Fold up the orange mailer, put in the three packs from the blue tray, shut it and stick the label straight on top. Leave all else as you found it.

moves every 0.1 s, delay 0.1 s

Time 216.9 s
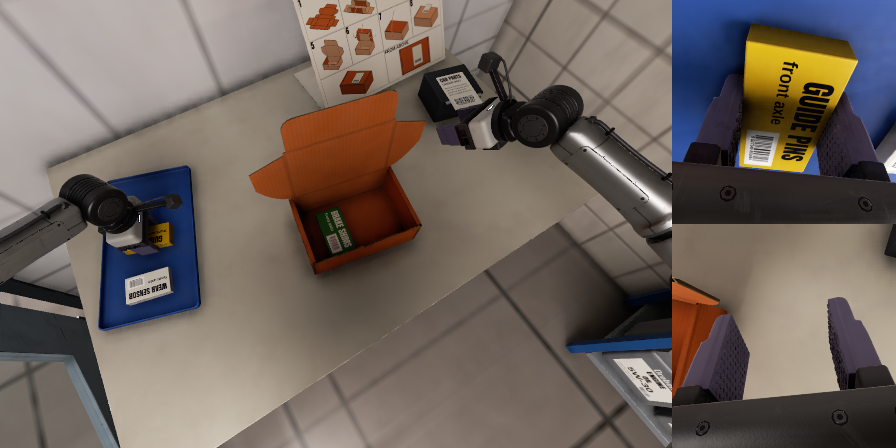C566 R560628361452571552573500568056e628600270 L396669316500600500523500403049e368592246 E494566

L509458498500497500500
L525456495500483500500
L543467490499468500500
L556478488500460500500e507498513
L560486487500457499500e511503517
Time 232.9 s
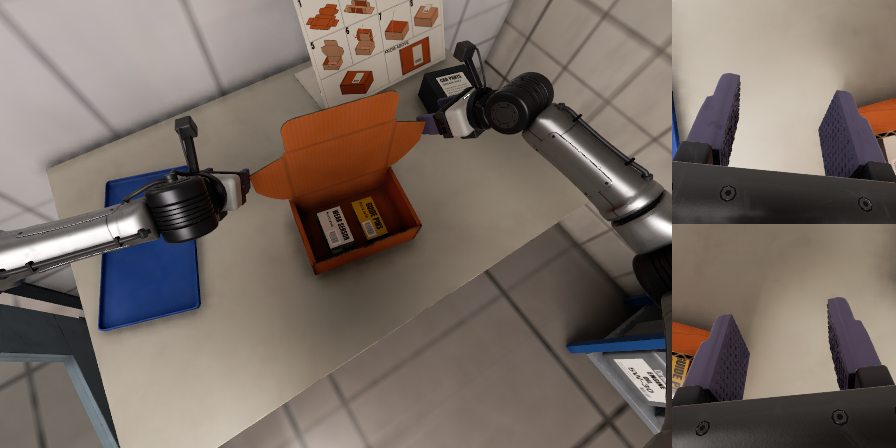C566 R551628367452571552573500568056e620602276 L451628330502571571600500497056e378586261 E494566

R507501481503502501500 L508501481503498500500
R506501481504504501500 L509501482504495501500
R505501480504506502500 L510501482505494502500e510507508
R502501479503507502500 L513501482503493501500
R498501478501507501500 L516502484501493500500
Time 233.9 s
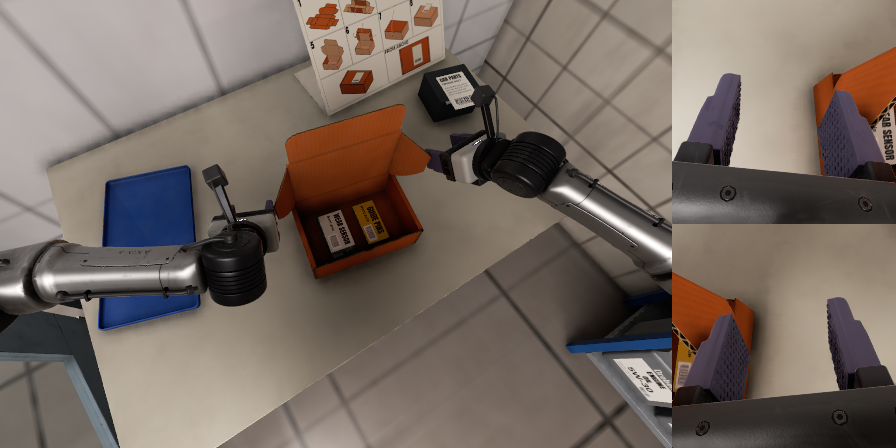C566 R552629345461566564585499553056e632604263 L465628312487566574599501516056e390595269 E494566

R483501486500494499500 L521501500499506500500e513498510
R488501492 L513500501500505500500
hold
hold
hold
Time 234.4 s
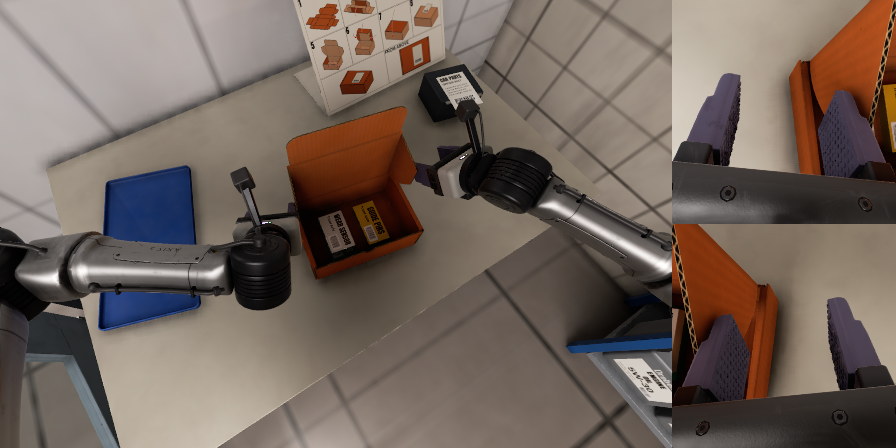C566 R546629339459566563583498556056e631606263 L473629312490566575599501512056e396596274 E494566

R497499500501485500500e506485502 L502500502499514501500
R494499500502472501500 L504499505499528502500
R494497502502468501500 L503498506499533501500
R491498503502468502500 L503499507499533501500e472489480
R490498505503469504500 L503499509500532501500e475491481
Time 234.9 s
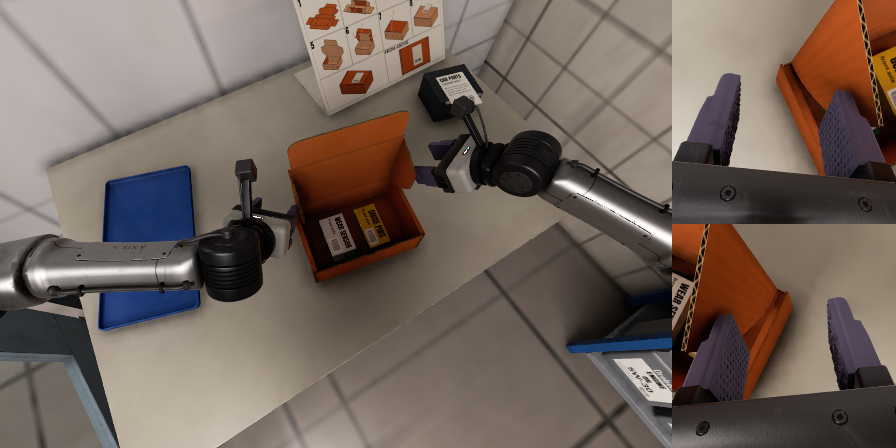C566 R543629340437565543555497583056e633599264 L475629314518567572596503473056e387591269 E494566

R490498506503469504500e483512514 L503499510500531501500
R489497506503470504500e475524515 L504499510500530501500
R488498503502471505500e471525516 L505499510500528500500
R487499501500472506500e471515519 L506500509500527500500
R488499501500473506500 L507500508500527500500
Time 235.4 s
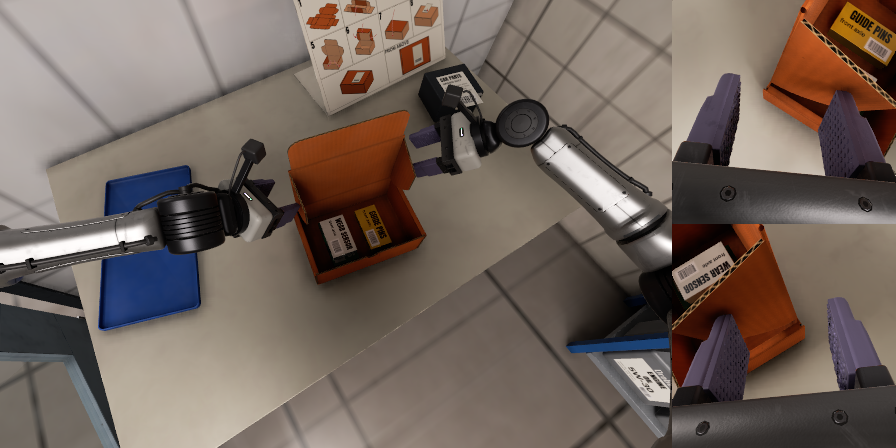C566 R538628342418557504502496600056e623606272 L477628319553568552567504426056e379582264 E494566

R485498499500475505484 L511499509501525500484
R480499495499478504500 L517499510501521500500
R477500494499484502466 L520499511500515500466
R478501496 L519499513
R483501500500499500500 L513500512
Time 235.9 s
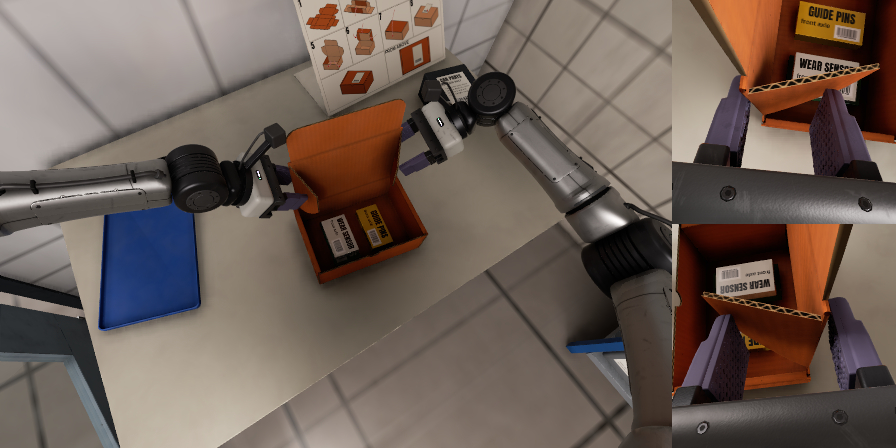C566 R528627341418550472465495594053e608609283 L484628325568567529535505407038e387566272 E494566

R491500505 L505500509500500500500
R496500506500500500460 L499500507500500500490
R497500503 L498500504500500500490
L499500501500500500492
L500500500501499500493
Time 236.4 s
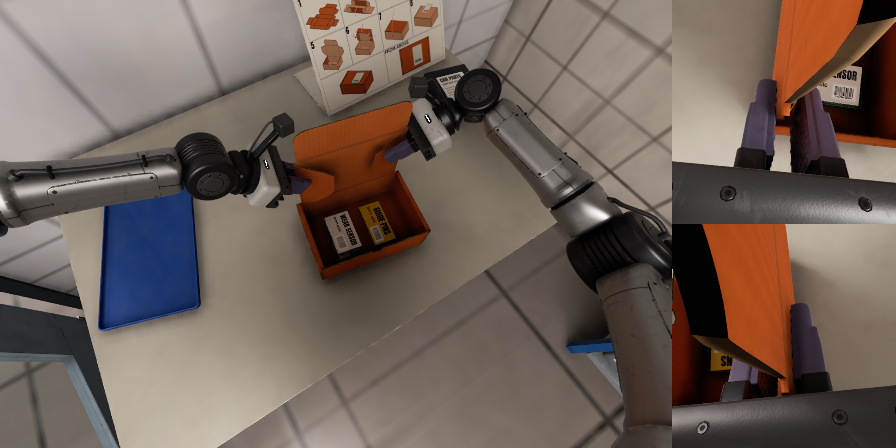C566 R524627343418550472465495593010e603609285 L486628328568567528534504406011e390567274 E494566

L500500500501500500495
L500500499500500500500
hold
hold
R501501499503502501500 L501501498503500501500
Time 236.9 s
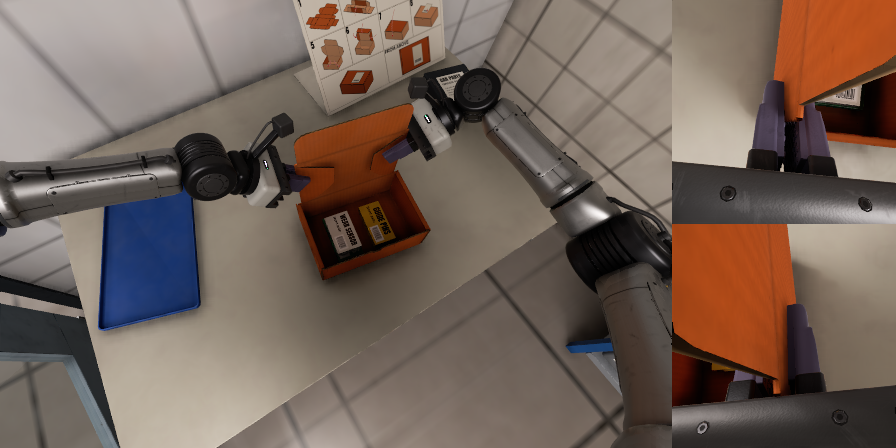C566 R524627342418550471464495593009e603609285 L486628328568567529535505406005e390567274 E494566

R503501495509502503500 L503502494508500503500
R504502492513502504500 L504502491512500505500
R505504489516502505500 L505504488515500506500
R505506487519502507500e523510478 L506506486518500507500e488553487
R506507485521502508500 L506508484521500508500e490560485
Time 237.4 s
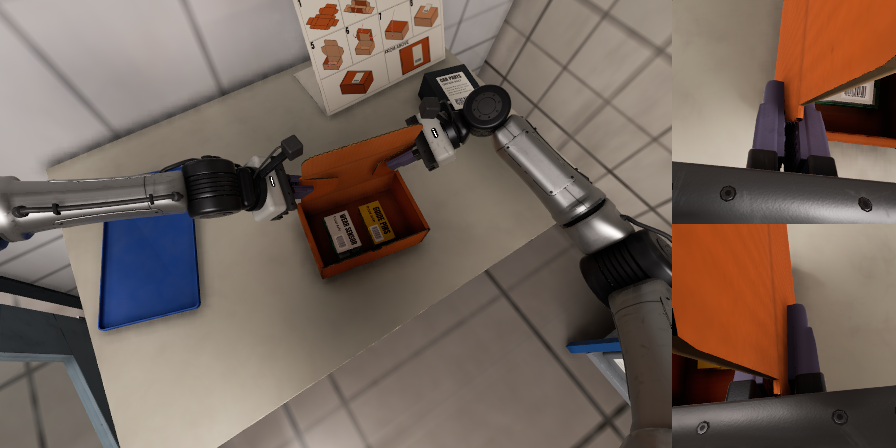C566 R526628338414548481465473590009e609613280 L487629324563565542533527409005e389569273 E494566

R507510483523502509500 L507511483524499509500
R507513483525501510500 L507514482526500509500
R506514484524501509500 L506514484525500508500
R505513487520501508500 L506513486520500507535
R503508493512501505500 L504510490512500504500
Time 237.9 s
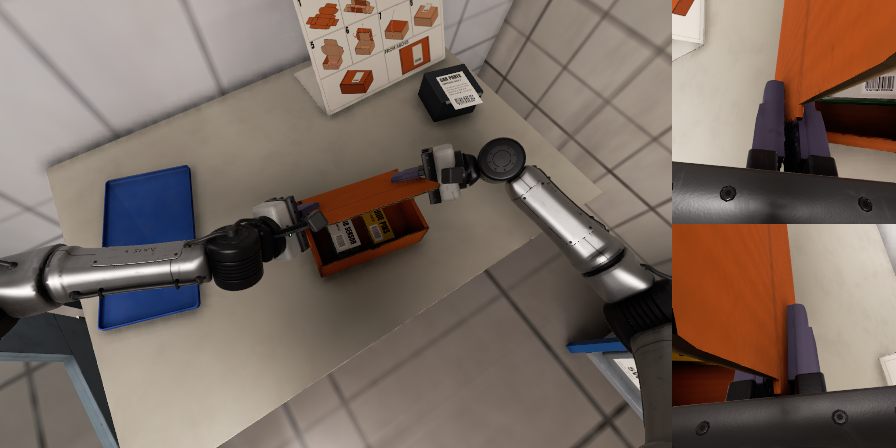C566 R529634329407537501474431568009e619621264 L491634316554549569525568432005e387596267 E494566

R501503498 L502507494505500502500
R500501501 L499506496
R500500501 L496506494
L483501488
L469495480499499500473e471489477
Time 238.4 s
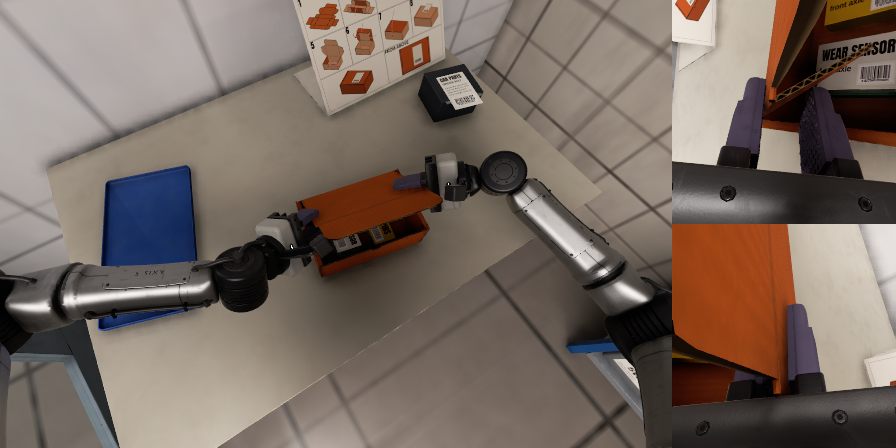C566 R530635328406534504476426563009e620624260 L490637312552545572523574437031e387603264 E494566

L471481479491496504500
L485467481480493509500
L499460486473491512500
L508461489471491513500
L513463491471491513500e535443538
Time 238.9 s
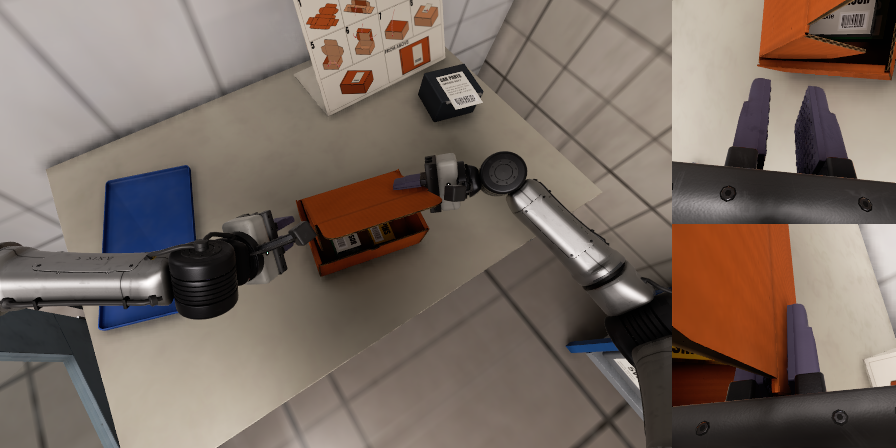C566 R530635328406534504476426563009e620624260 L481623302537571560523556420016e381586265 E494566

L526467496471491513500
L542472501472490513500
L554483507474491513500
L557494511476493511500
L555502513481494508500
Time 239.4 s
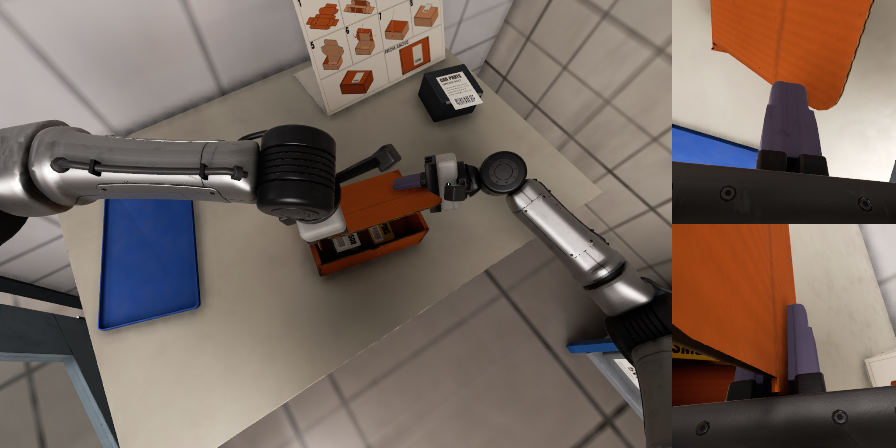C566 R530635328406534504476426563009e620624260 L501609303509598520529516406000e410563286 E494566

L550505513486495506500
L541508512491497504500
L531508510495498502500
L517506506
hold
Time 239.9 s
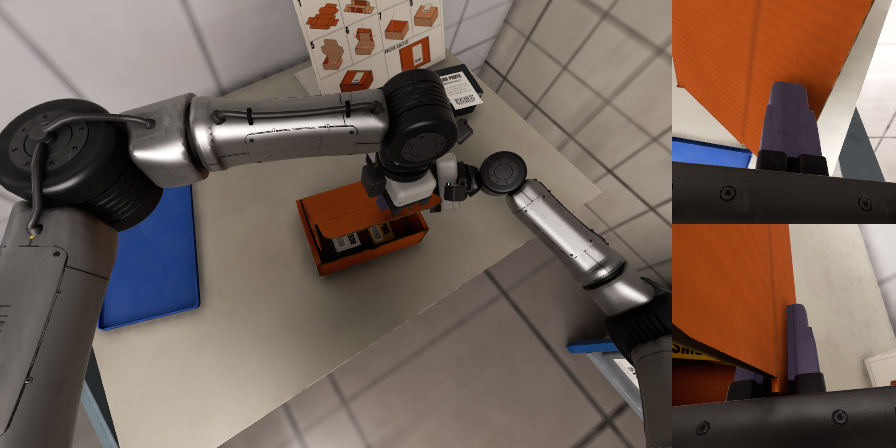C566 R530635328406534505476426563009e620624260 L523612309500600499535499406000e442566293 E494566

hold
hold
L501508495500502500500e500500500
L502515490500503500500
L503518489
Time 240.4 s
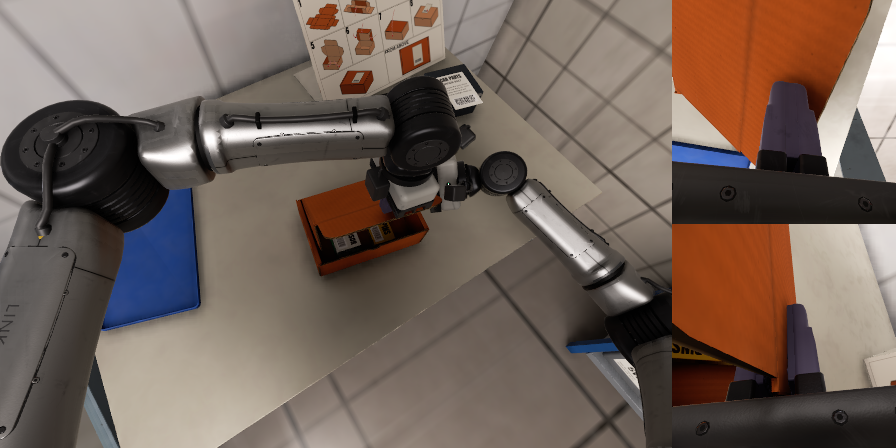C566 R530635328406534504476426563009e620624260 L524615308500600499534500406000e443566293 E494566

L503518491
L502520493
L501522495
R500499500500501501500 L501523496501500501500
R500500499 L501525496502500501500
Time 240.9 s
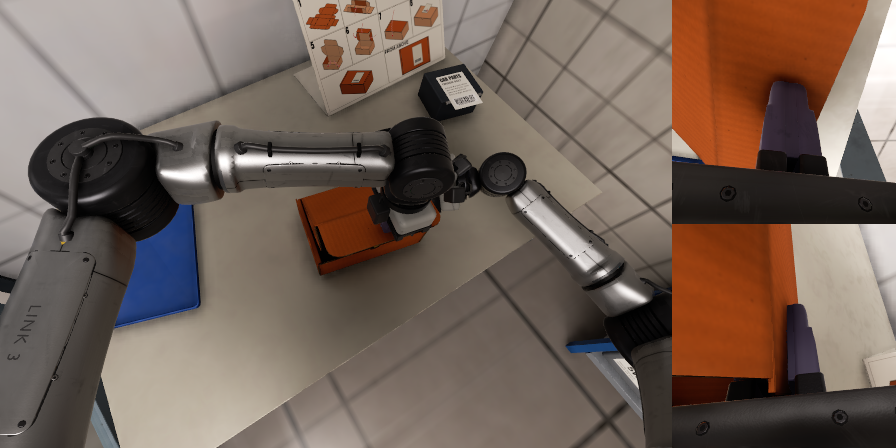C566 R530636328406534505476425562009e620624259 L525625304500600500533500406000e444572293 E494566

R500500499501500501500 L500526498505500502500
R500499500501500502500 L499528502508500503500
R500499499501501503500 L498527506510500504500
R500500499502501503500 L496525510511500504500
R501501498503500503500 L495521512511500504500
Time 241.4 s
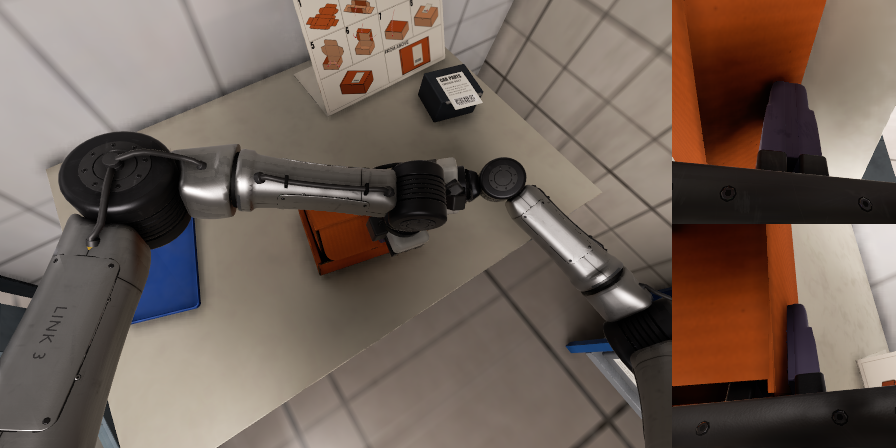C566 R530637327406532507477422558009e620626258 L525637305495599514532515407000e446576293 E494566

R501503497505500503500 L495518512509500503500e506500500
R501505496507500504500 L497516507505500502500e505501500
R502507495509500504500 L499514500e502508499
R502508494510500505500 L501514495499500500500e503510499
R502508495510499505500 L502513493496499499500
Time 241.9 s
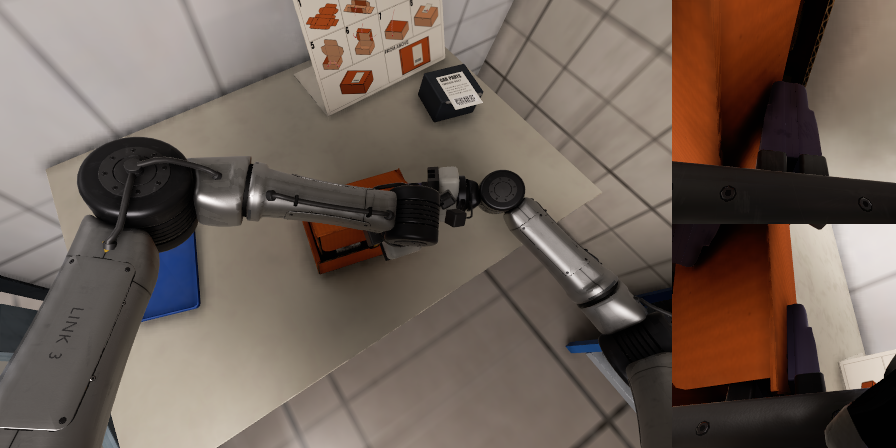C566 R531640326404526511482413546009e620630253 L524646307492597524531525408000e449578292 E494566

R501507496507499503500 L502511493490499497500
R501504497504499502519 L502507494485500495500
L501507497485500495500
L500508499488500496500
L500506499
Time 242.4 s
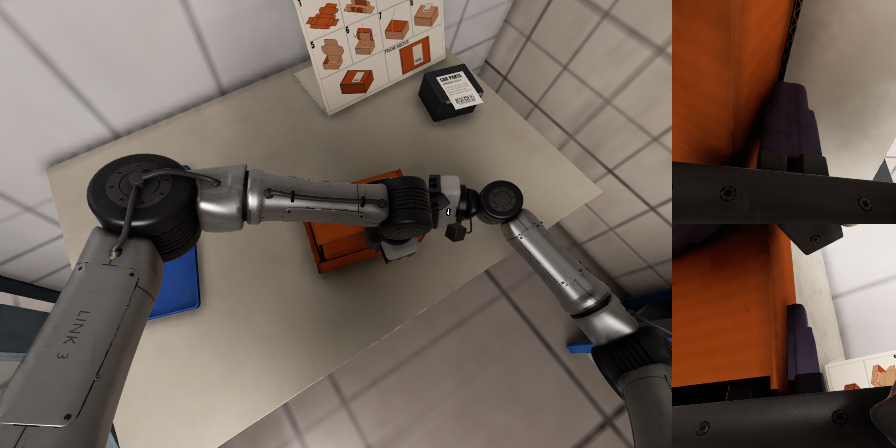C566 R531642325403521513486408537009e619633249 L525650304499600503532504405000e447584292 E494566

R502500500e502497500 L500503500498500499500
R511500502e505495499
R521499504e508494496
R533498505e512493493
R537496506497502502500e514491492
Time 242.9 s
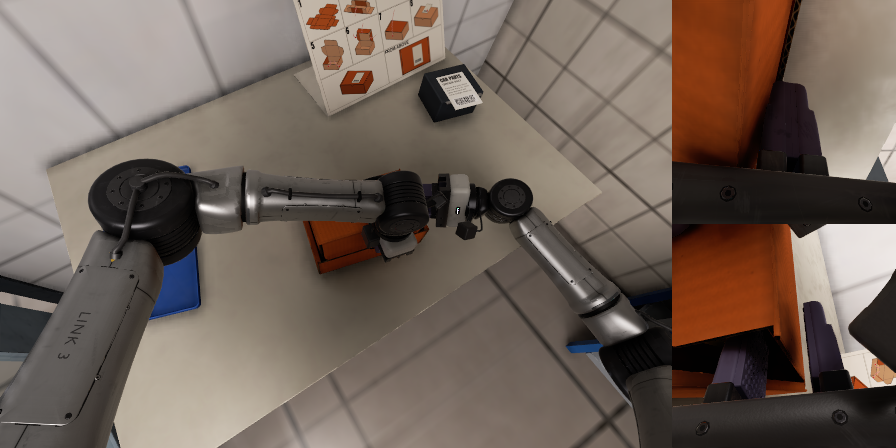C566 R537642326403520513486408537028e620632248 L525651304500600500532500405000e446586291 E494566

R529493515482513508500 L500500499
R516491526467524515500 L501497497
R510491531460528519500 L502497493
R510492532459529520500e509490502 L502501491
R512493531460530519500e516479508 L502511494
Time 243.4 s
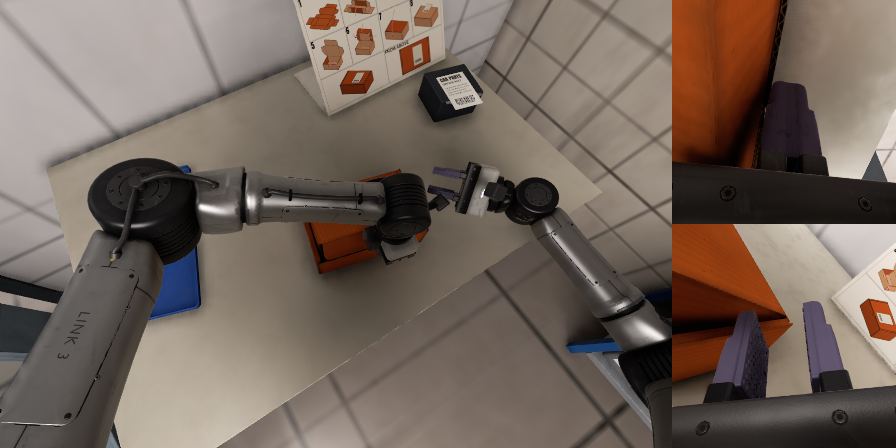C566 R549638338408511539524438575028e625629245 L525650302500600500532500405000e446586291 E494566

R513495531461529519506e519468515 L502520498
R513495532462526523500 L501527499
R514495535464525529500 L500527500
R515496538468523535500 L499524500
R516497539473521540500 L499518501
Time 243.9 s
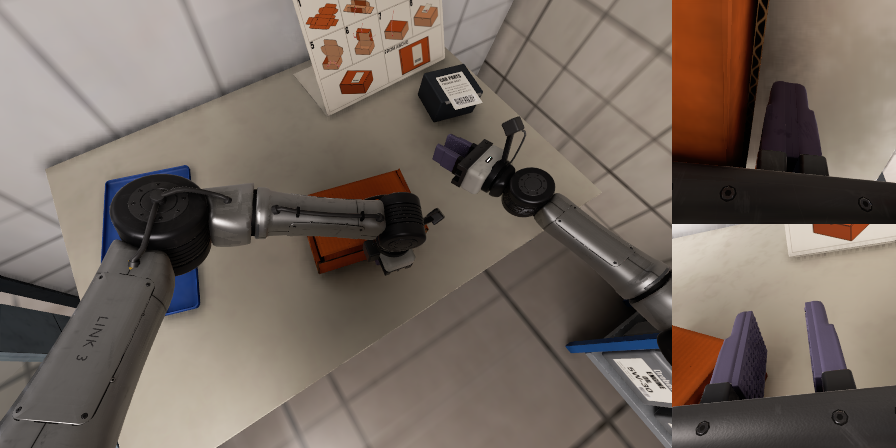C566 R557635356431514571572519567034e631616253 L526661301500600500532500405000e448592290 E494566

R516501539475521542500 L499513500
R519506539475521542500 L499508500
R526510539476520540500 L500504500
R532516538478518537500
R538521535482515531500
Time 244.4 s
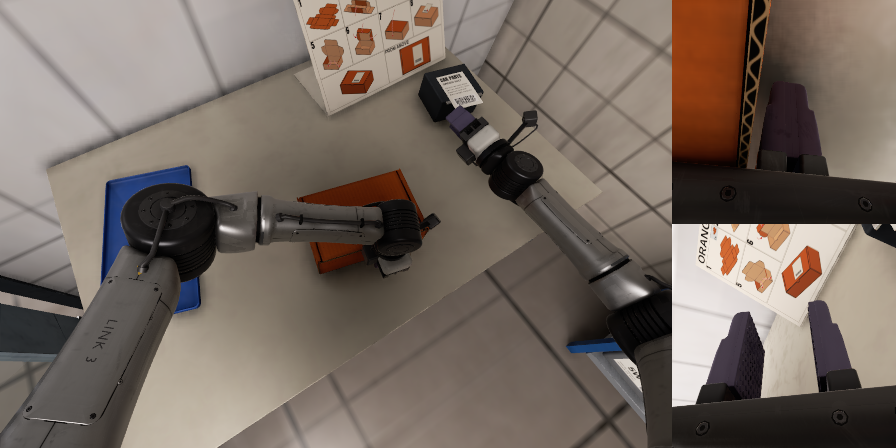C566 R569638377455507589544589515034e621623260 L526666301500600500532500405000e449596289 E494566

R541524530485513526500e479509512
R537523523488511520500e480508510
R534524519489509518500e482505511
R519514511494505511500e491501508
R506503503498502503500e498500503
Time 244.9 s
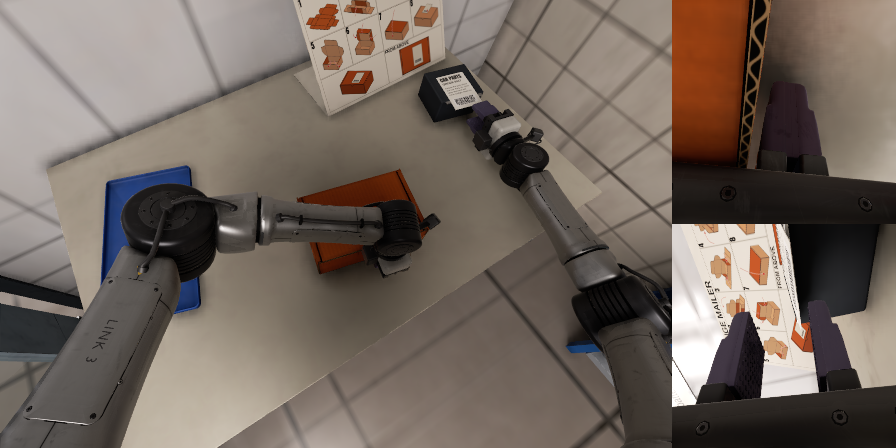C566 R587649390469513594505599488034e611626267 L526666301500600500532500405000e449596289 E494566

hold
hold
hold
R497503508501500500500 L502486500
R495505516502499501500 L505470502e500481505
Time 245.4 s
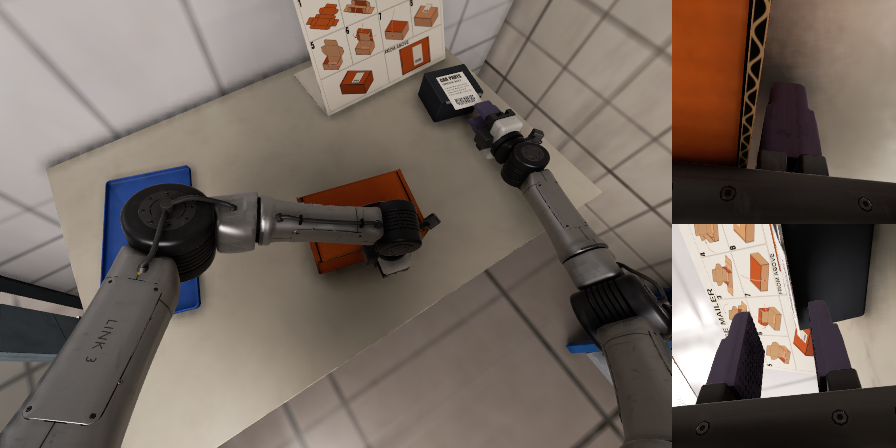C566 R587649391470514594504599487034e610626267 L526666301500600500532500405000e449596289 E494566

R492504520502499501500 L505459504e503473507
R494503519502500500500 L505457504500501500500
R496503514 L506462503
R497502509500500500466 L505470502
R498501505 L503483500
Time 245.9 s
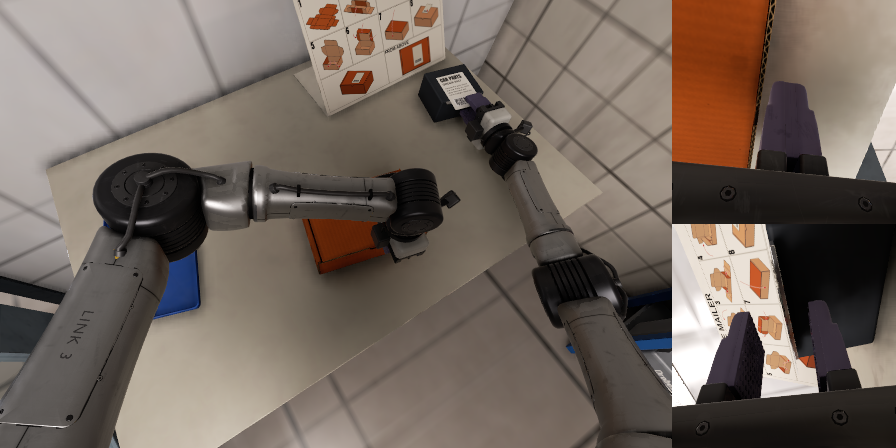C566 R584651400469511594503599490034e596627276 L529645303500600500532500405000e449584292 E494566

hold
hold
hold
hold
hold
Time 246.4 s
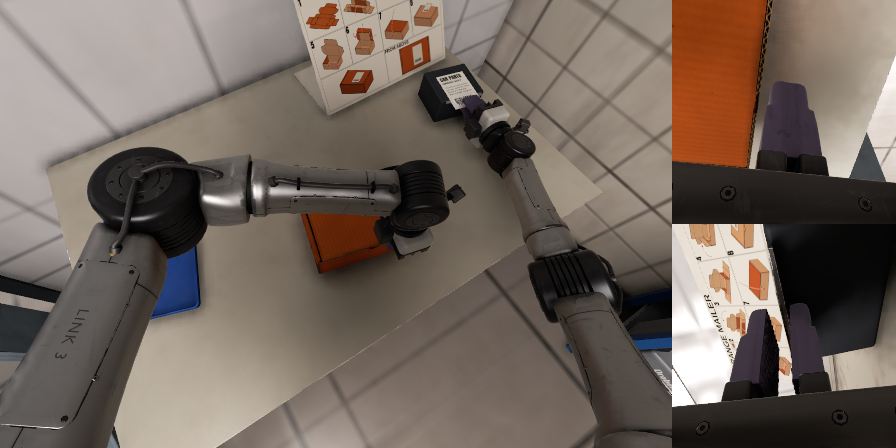C566 R584651401469511594503599490008e594626278 L529642303500600500531500405000e449582292 E494566

hold
R500499499 L497499502
R500487493 L486492513
R498474483 L473485526
R490472469500500500500 L465488535
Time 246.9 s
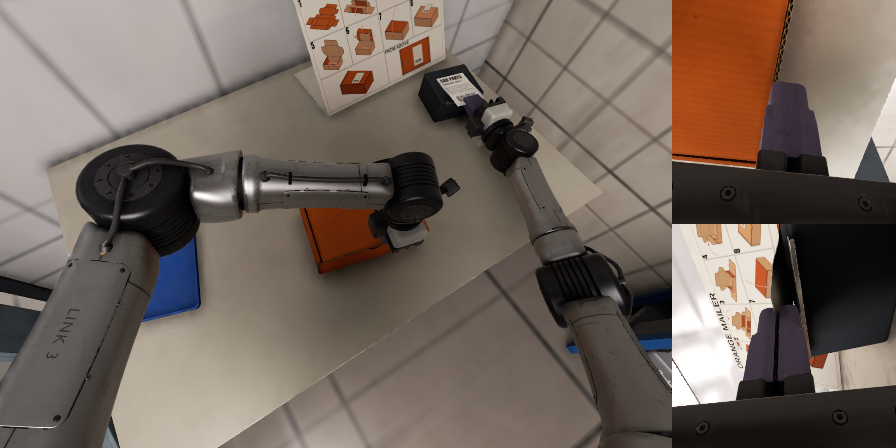C566 R584647399469510594503599490000e597626276 L525640307500600500531500405000e447581292 E494566

R480474460 L462494539
R475484451e548482472 L462496539e477493499
R474493445 L465497536
R473498441 L472499528
R475498441 L480500519
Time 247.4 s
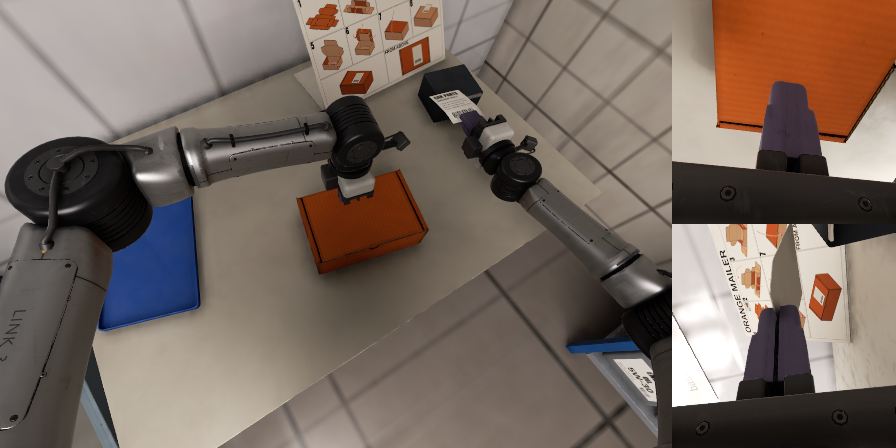C566 R573638374469511595503599490000e624619261 L506636327500600500531500405000e434577292 E494566

R476498442 L489500511
R475497442
R474497442
R473498442
R469499446
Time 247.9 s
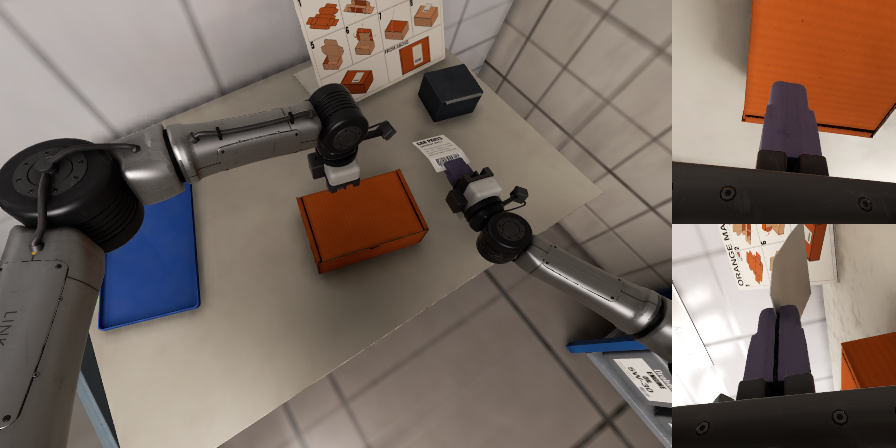C566 R559637341469511594503599490000e634617247 L502636331500600500531500405000e431577291 E494566

R462499451
R452500460
R445502471
R444503480
R447503485
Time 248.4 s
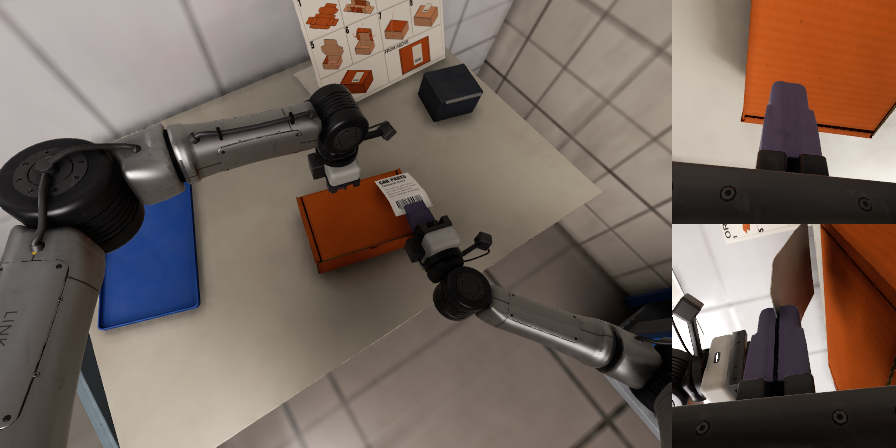C566 R535637319469511594503599490000e627629243 L502637331500600500531500405000e431577291 E494566

R457502488
R468502491
R482501495
hold
hold
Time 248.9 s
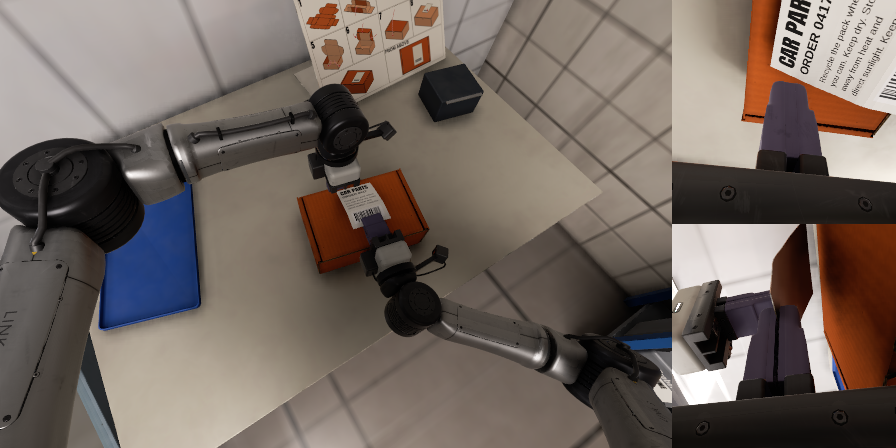C566 R517638314469510595503599490000e610641246 L502637331500600500531500405000e431577291 E494566

hold
hold
R501508498 L508505502
R503515495500499500500 L517512503
R504516495 L522517502500501500500
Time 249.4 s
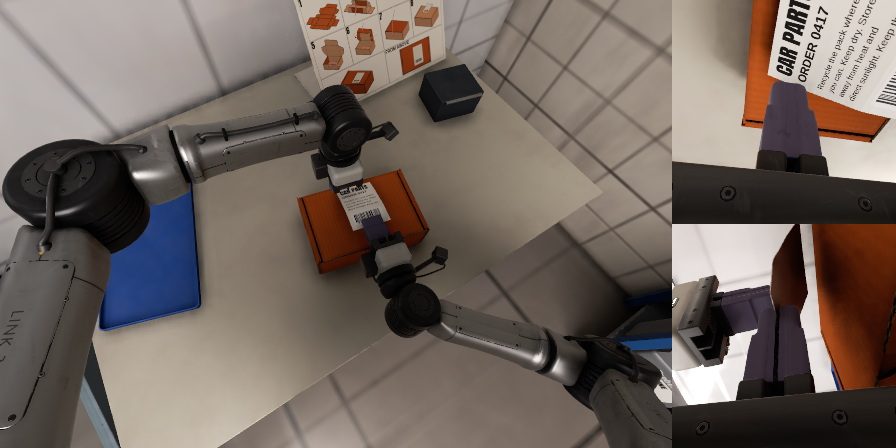C566 R518640314469510594503599490000e610642245 L504638331500600500531500405000e433578291 E494566

R503514498 L520519501
R500510501 L513520501
R499507501 L506519501
R499504500 L503517500
R500501499500500500514 L501514500
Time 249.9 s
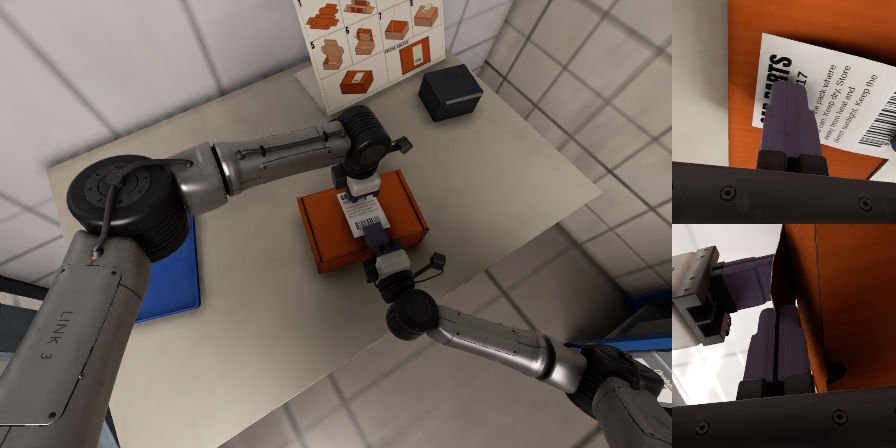C566 R519646313468510594503599490000e610643242 L511648332500600500531500405000e442585291 E494566

R500499500 L500508500
R500497500
hold
hold
R501499497
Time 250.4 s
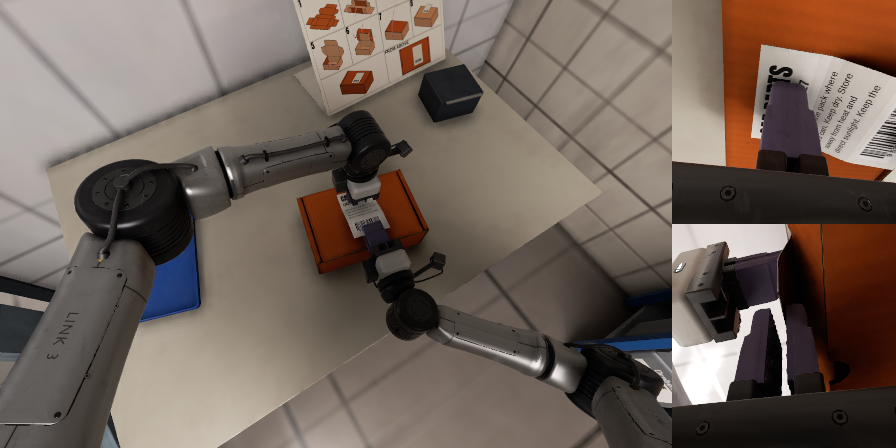C566 R518646313468510594503599490013e610643242 L512650332500600500531500405000e443586291 E494566

R502498494
R504499487
R506499482 L500503499
R506497483 L500498498e499494501
R508496489500499500500 L502493494
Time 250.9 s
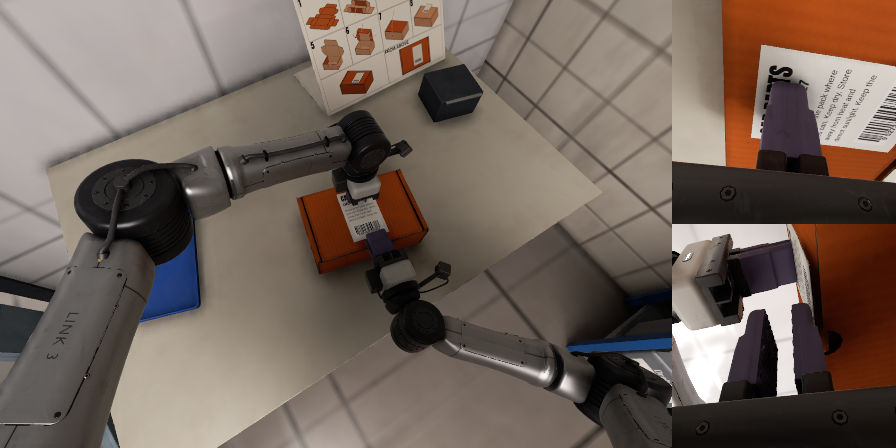C566 R520645307468510594503599490015e612642239 L512650332500600500531500405000e443586291 E494566

R520494501500489501500 L505492484
R534491511500478503500 L508497476
R543489516499474503500e559436504 L509504481
R542490516499474503500e546444497 L505509491
R534491515500477503540e529468484 L500510496
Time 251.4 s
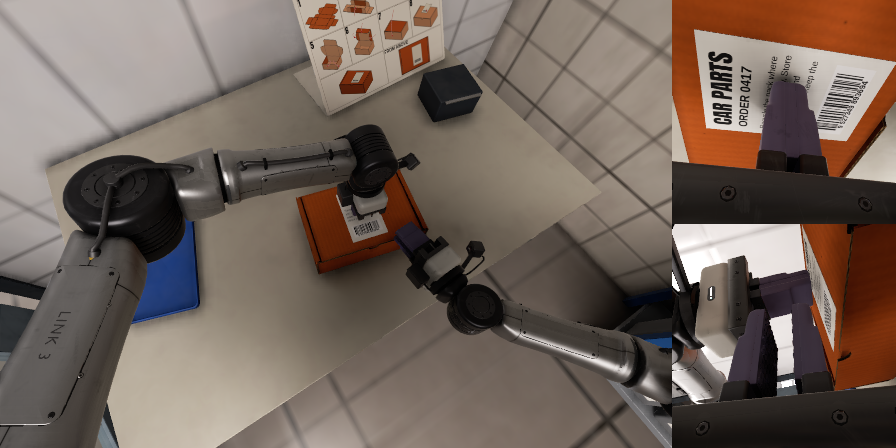C566 R535640310441509580502600491015e632624239 L514650323500600500531500405000e441585291 E494566

R523495510499484501540e511494478 L498506498
R512497506499490500540e496516475
R509498505500494500540e482536468
R512501505499496500540e477540466
R515500504499495501540e479531475
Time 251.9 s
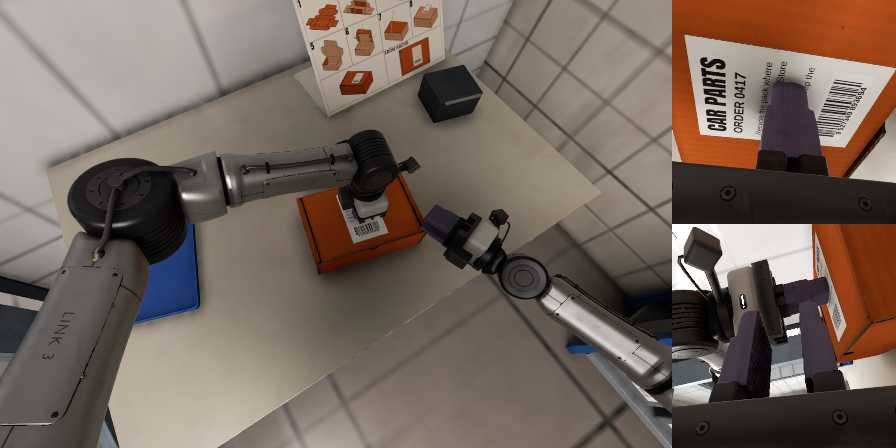C566 R546638315423509563503599490028e636624226 L515651323500600500531500405000e441586291 E494566

R514497505500495501540e485519487
R512496506500494501540
R511497506500494500540
R514497508500493500535 L499503498
R527494515500488501500 L500497497
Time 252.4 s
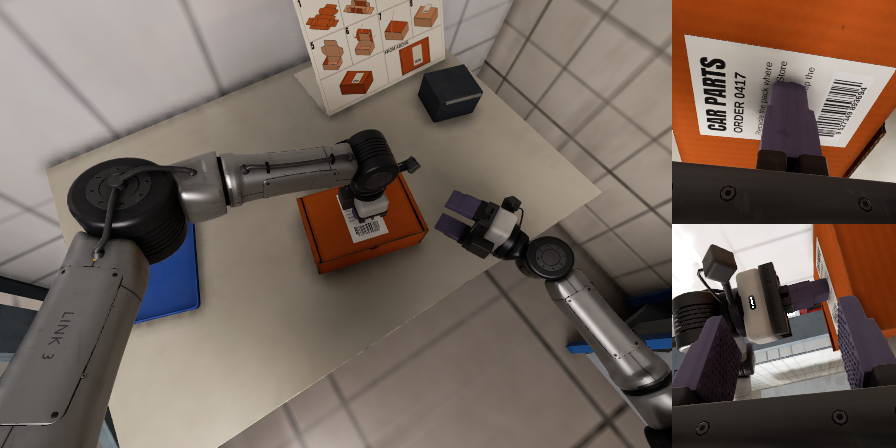C566 R553637318417509555503599490072e629634220 L515651323500600500531500405000e441586291 E494566

R539491521500484502500 L501491492
R538489521500486502500 L505491483
R529491517500490501500 L508497477
R514496508 L506508480
R503500502499499500500 L503514489
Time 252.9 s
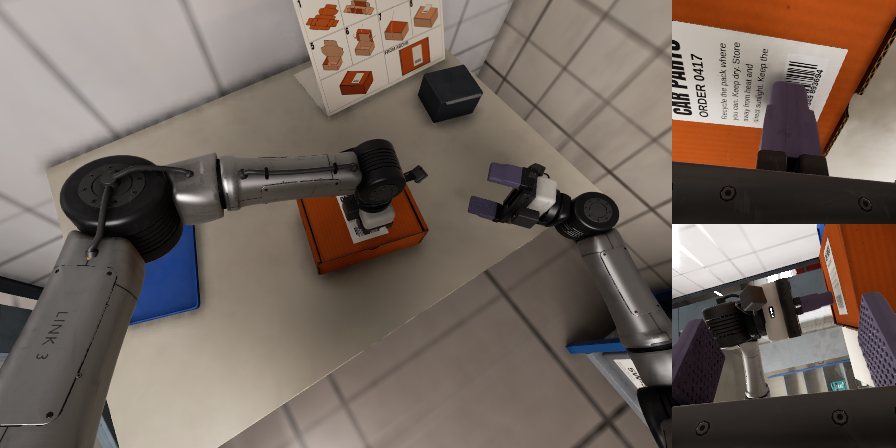C566 R570632328406506534503600491094e628633230 L517648315500600500531500405000e440585291 E494566

L501510496
R500500501500500500500
hold
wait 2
L500500500
L498482500e496487502
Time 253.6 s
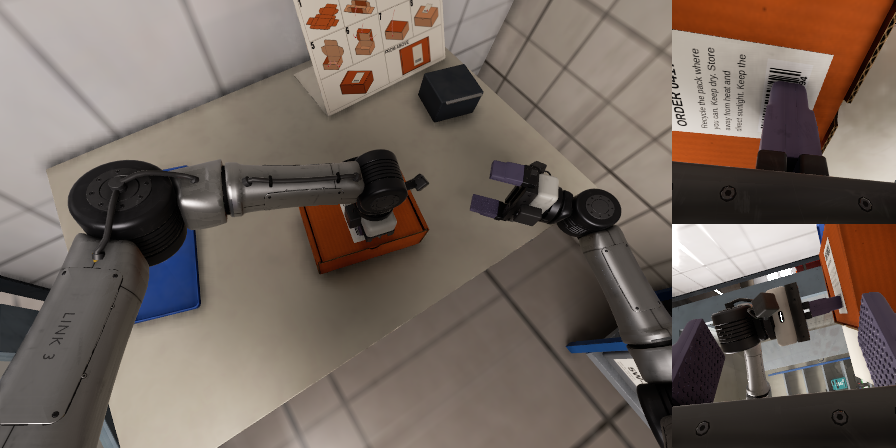C566 R570633328406506534503599490094e628632232 L517651314500600500531500405000e441587291 E494566

L493461500500500500540e488475503
L473457498500500500540e470472501
L452466493499500500540
L443474489499500500540
L445478489500500500540
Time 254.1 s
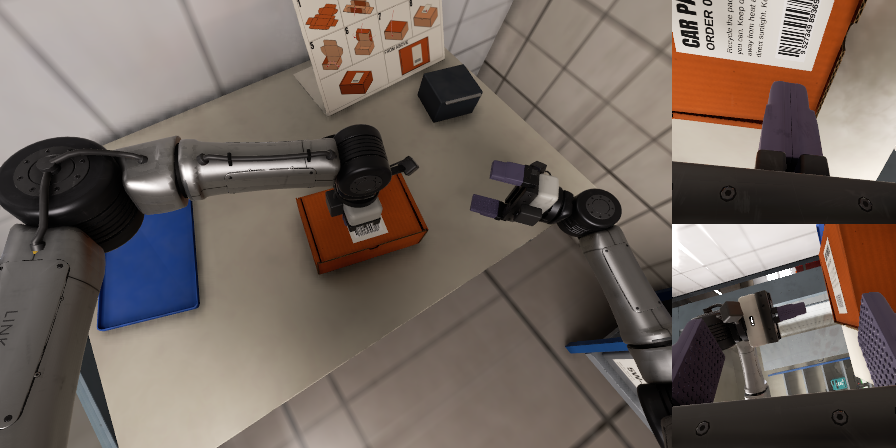C566 R571632328406506534503599490094e628632231 L506635312500600500531500405003e428576291 E494566

L455483491500500501540
L466487494499500501540
L481493497499500500540e483493493
L493498499500500500540
L500500500500500500540
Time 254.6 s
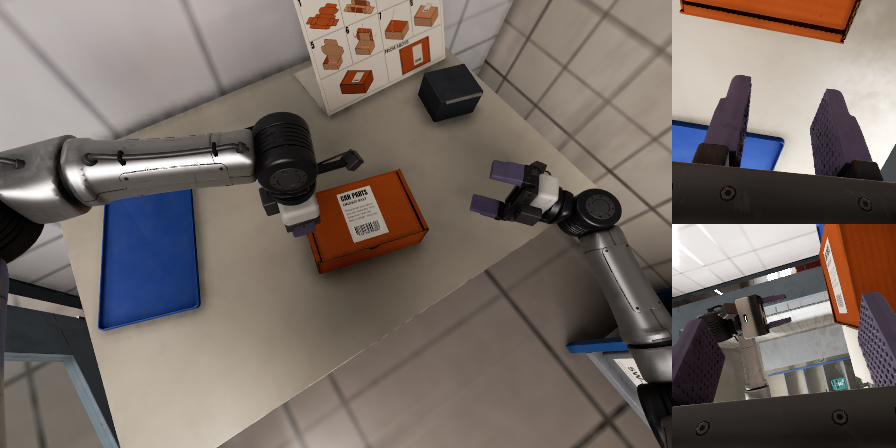C566 R570633328406506534503599490094e628632232 L485626308500600500531500405048e407571285 E494566

L501501500500500500537
hold
hold
hold
hold
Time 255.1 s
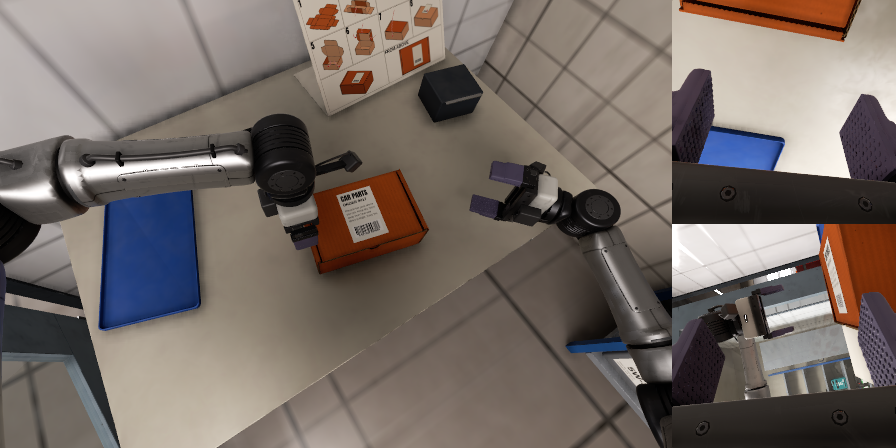C566 R570633328406506534503599490094e628632232 L485627308500600500531500405093e407571285 E494566

hold
hold
hold
hold
hold
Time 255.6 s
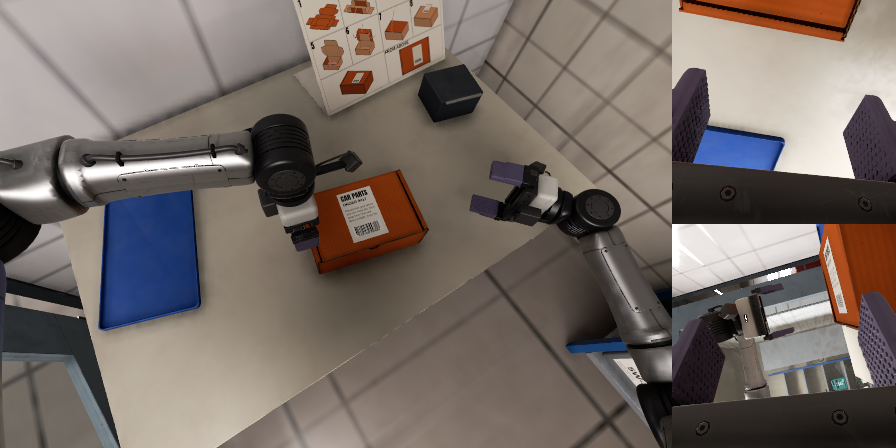C566 R570633328406506534503599490094e628632232 L485627308500600500531500405094e407571285 E494566

hold
hold
hold
hold
hold
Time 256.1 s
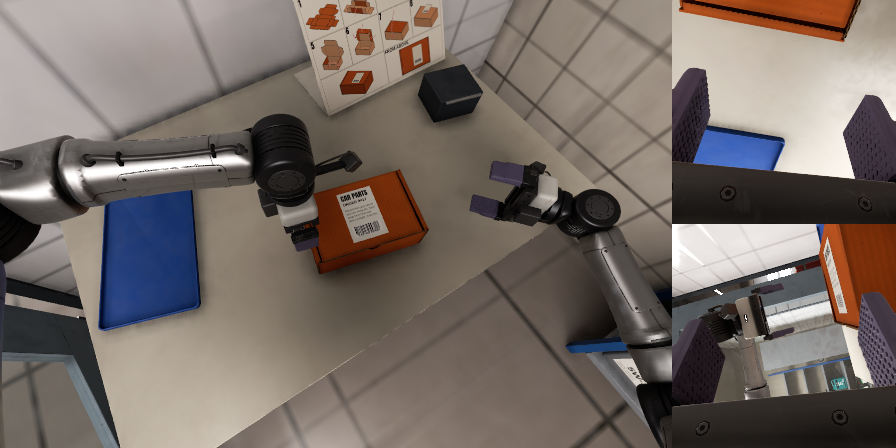C566 R570633328406506534503599490094e628632232 L485627308500600500531500405094e407571285 E494566

done
